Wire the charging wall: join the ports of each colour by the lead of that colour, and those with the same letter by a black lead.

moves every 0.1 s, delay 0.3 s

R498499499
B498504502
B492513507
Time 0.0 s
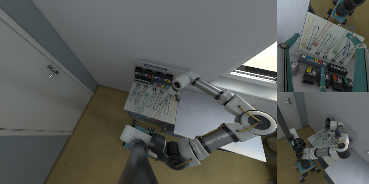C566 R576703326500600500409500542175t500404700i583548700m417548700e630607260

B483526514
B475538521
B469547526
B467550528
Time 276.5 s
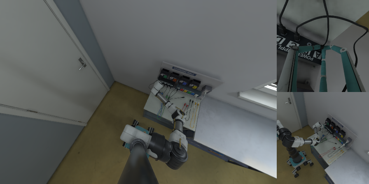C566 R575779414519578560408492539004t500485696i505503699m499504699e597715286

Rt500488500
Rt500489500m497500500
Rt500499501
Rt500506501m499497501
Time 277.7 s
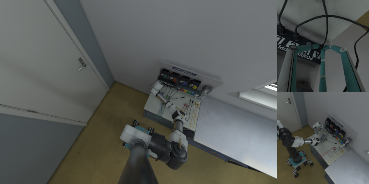C566 R575779413518577561408491539009t500479697i505502700m494503700e598715286

R495481490e510495498
R491474483
R489474479i501501499m501506501
R490482483t500498501i502503500
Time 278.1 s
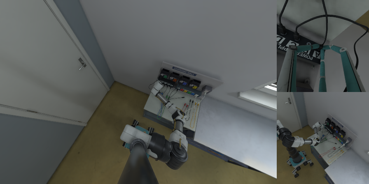C566 R575778412518577561408492539009t500479697i505502700m493500699e598715285

R494490491t500496502
Rt500496502
Rt500497501
Rt500498501
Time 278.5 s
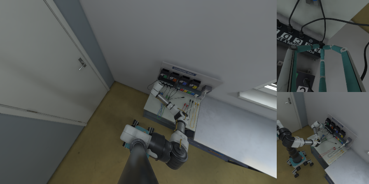C566 R572771407519577561408492539011t500477698i506504699m494503699e603714283

hold
R497493496t500504501i501500500m499501501
R494484489500502500500t500505500
R490472480500503500500t500505500m499501500
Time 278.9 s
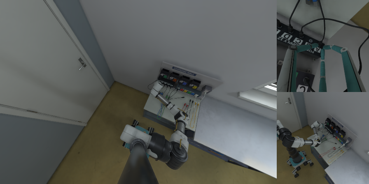C566 R572770407519577560408492539014t500474699i506504699m494503699e603714283

R487462471500505500500t500506500
R486454466499505499500t500505500
R485450463499506500500t500505500
R493452462499508499500t500506500
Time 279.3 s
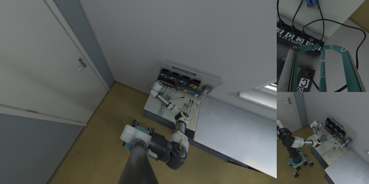C566 R569763401520577560409491541010t500481700i507504700m493504699e604714282

R507460461498513500500t500505500e509496497
R525472463498517500500t500505500e511497493
R540486468497520500500t500506498i491495497m509495497e513499489
R549497472497522500500t500502500i500501500m500500501e513502486
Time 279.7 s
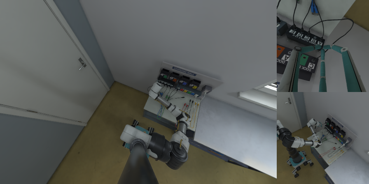C566 R568747388525578557414492550005t500489700i507504700m493504699e607713281

R554502474497523500500m498501501
R555503475497523499500
R556502475497523499500i501500500
R556502475497522499500
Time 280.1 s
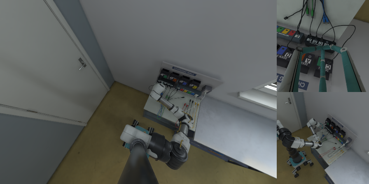C566 R584744377538580547428493569002t500492699i506504699m494503700e612713276

R556503475498522500500
R557503475498522500500
R557503475498523500500e513496486
R557503475497523499500
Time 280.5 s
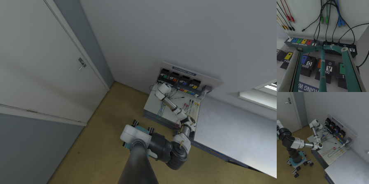C566 R601746369547581535446495584004t500492700i507504699m493504700e615713272

R557503475497523499500
R556509479497521500500
R554519487498517500500
R547531498499512500500
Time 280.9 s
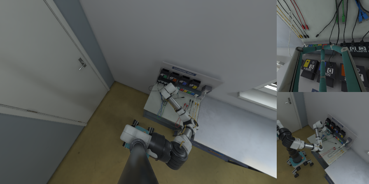C566 R622747360555582519470498596004t500492700i507504699m493504700e619713267

R539542508499507499500
R532549515
R528552519
R527552520
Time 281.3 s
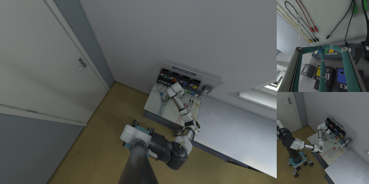C566 R640755355556582506490500599004t500492700i507504699m493504700e621713264

R525550520e490501513
R522543517
R517533513
R511521508
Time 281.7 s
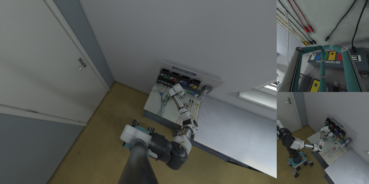C566 R651773361557582504492501600004t500492700i507504699m493504700e618714267

hold
hold
hold
hold
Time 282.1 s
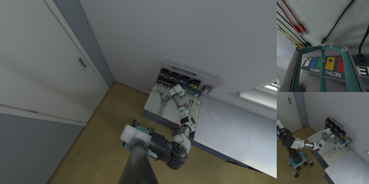C566 R657785366557582504491501600004t500492700i507504699m493504700e614714272

Rt500484500i498499500m502499500
hold
Rt500486500
hold
hold
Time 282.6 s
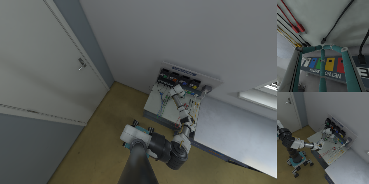C566 R657785366557582505491501600006t500487700i507504699m493504700e614714272

hold
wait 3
R499504500500499500500
R499511500500498500500
R499516500500497500500
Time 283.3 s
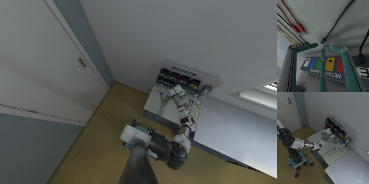C566 R657785366557582505491501600014t500473700i506503700m494503700e614714272

R499516501501496500500
R499515501501496500500
R499513501
R499509500500498500500
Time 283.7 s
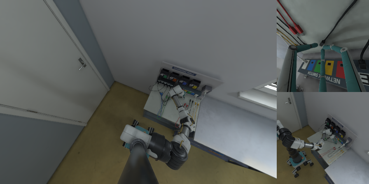C566 R657789366557582506489501599014t500473700i506503700m494503700e613715271

hold
hold
Ri501501501
Ri502502501
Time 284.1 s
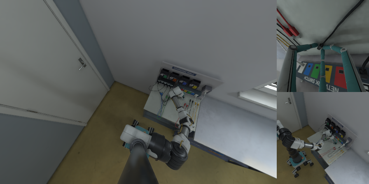C566 R657794367557582508485500599013t500473700i505503699m494503700e612716271

Ri503502502
Rt500506500i498498501m504498500
Ri498498500
Rt500506500
R499499499t500502499i498499499m505499498
Rt500519493i477486488m527486486
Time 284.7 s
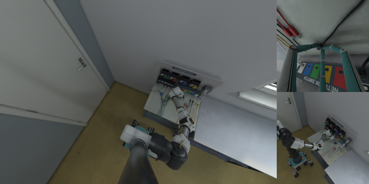C566 R657794367557582508485500599009t500478700i504502700m494502701e612716271

Rt500537484i457475471m546475469
Rt500538483i454473467m549473465
Rt500532486i459476472m544476470
Rt500531487
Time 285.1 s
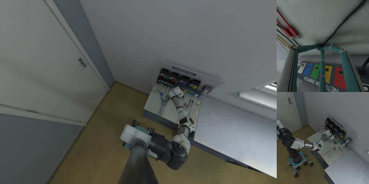C566 R657794367556582508485500599004t500482698i502502699m496501700e612716271

hold
hold
hold
R499494500
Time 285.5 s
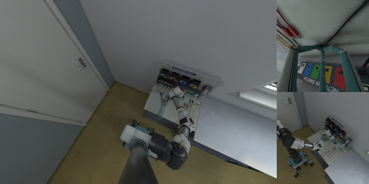C566 R657794367556582508485500599004t500483697i502503699m495502700e612716271

R499487500
R499482500
R499480499
R499484499
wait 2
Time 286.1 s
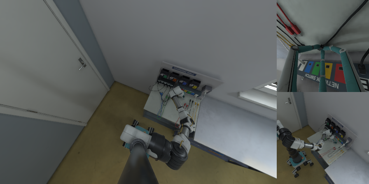C566 R657789367556582509485500599004t500483697i502503699m495502700e614715270

hold
hold
R493488495500499499500
R487476491
R480462484500497500500
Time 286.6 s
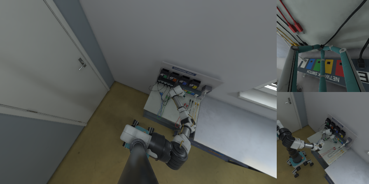C566 R657787367556582508485500599004t500483697i502503699m495502700e614715270

R476453480500497500500e520494479
R473448477500496500500t500533486i457474469m546474467
R471445477500497500500t500538483i452471464m551471462
R471445477500497500500t500542480i448468458m555469456
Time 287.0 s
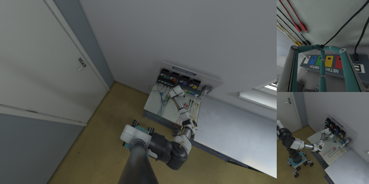C566 R653779363557582510483500599004t500483697i502503699m495502700e617715266

R470444477500496500500t500544478i446467455m557468453
R469445479500495500500
R467447483500492500500t500543479
R465455493500488500500m558467453
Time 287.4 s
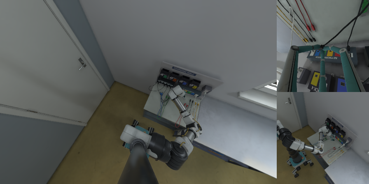C566 R643761356556582513479499598003t500484697i501503699m495502700e623713259

R464465504500483500500e507490502
R465476514500479500500t500539482i450468460m555469457
R466483519501478500500t500532487i457472469m548473466
R467487521501477500500t500529489i461474473m545475471
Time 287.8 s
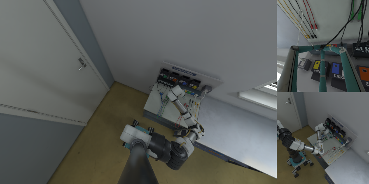C566 R632744352554582520468498595004t500484696i500503698m495502700e626711257

R468488521502477500500m545475470
R468488521502477500500t500530488
R469487521502477500500
R469487521502477500500
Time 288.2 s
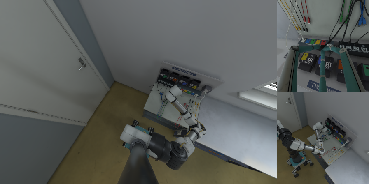C566 R619738360546581536441498581004t500483697i501503699m495502700e628708259

R469488521502477500500
R470488521502477500500
R470488522502477500500
R472492525501477500500
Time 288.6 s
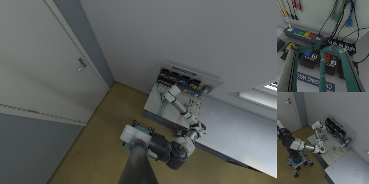C566 R609735368536580547424496565004t500483697i501503699m495502700e628706261

R475500529501478500500
R485514533501484500500
R496527534501490500500
R502531528
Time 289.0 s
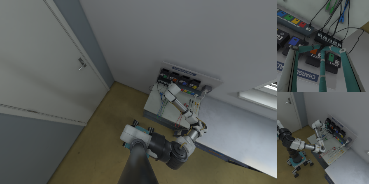C566 R599732377522580556409496542004t500483697i501503699m495502700e629704263

R504526520
R503514511t500535485i455472467m549472464
Rt500530488i460474472m545475470
hold
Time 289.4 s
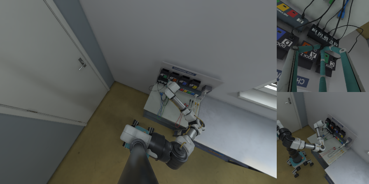C566 R597740387515579559405496531004t500483697i501503699m495502700e626704266

hold
R503500510500499499500
R507500520499498498500
R508500524
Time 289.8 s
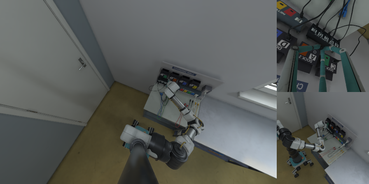C566 R598743390515579559405495531004t500483697i501503699m495502700e625706267

R508499520501499500500
R506498515502499503500
R506498511503500505500
R504498507
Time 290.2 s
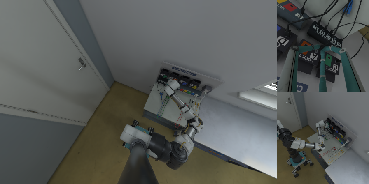C566 R600743396515579559404497529004t500483697i501503699m495502700e623704271

hold
Rt500535485i455472467m549472464
Rt500539482i451469461m554470458
Rt500543479i447467456m558467453
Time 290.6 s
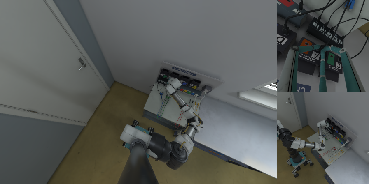C566 R602743400512579561405492529004t500484697i501503699m495502700e623704271

hold
R501498501
R501495502
R501495503
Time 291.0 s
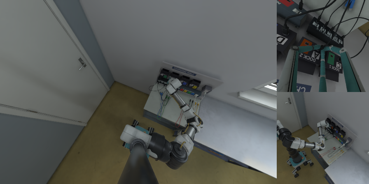C566 R602743400511579561405492529004t500485696i500504698m495503700e624704271

R499497504t500541480
R497501504
R498503503
R500504502
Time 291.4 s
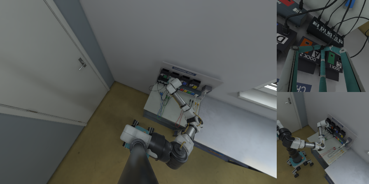C566 R602742400511579561405492529004t500485696i500504698m495503700e623703272

R502505501
R504503501
R506501500
R506497500
